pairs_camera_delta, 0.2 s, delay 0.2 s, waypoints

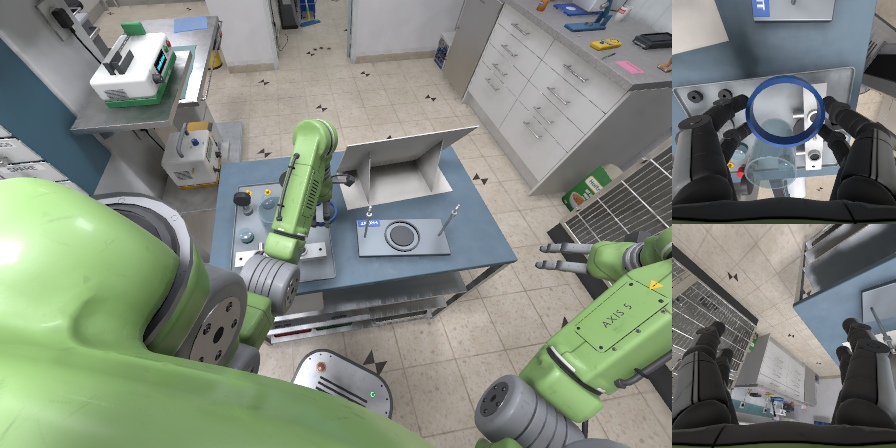R 509 92 521, 31 23 92, -89 -29 37, 126, tips 18 -74 147, 18 74 147, -18 74 147, -18 -74 147. L -43 -42 752, 0 54 84, -1 84 -54, 79, tips 19 49 147, 18 -46 146, -18 -46 146, -18 49 146. Base. Head 24 57. Camera 769, 0 -54 -84

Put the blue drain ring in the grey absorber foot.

R: position x=+1 y=+0 z=+0 rotation rx=+0.4 ry=-0.3 rz=-0.1 thumb thumb_x=+0 thumb_y=+0 thumb_z=+0 ring ring_x=+0 ring_y=+0 ring_z=+0 | L: position x=+79 y=+67 z=-42 rotation rx=+0.2 ry=+8.5 rz=+12.9 grip=-15 thumb thumb_x=+0 thumb_y=-12 thumb_z=-1 index index_x=+0 index_y=+21 index_z=-2 middle middle_x=+0 middle_y=+21 middle_z=-2 ring ring_x=+0 ring_y=-23 ring_z=-2 | base forward=+1 left=+0 turn_left=+0.0
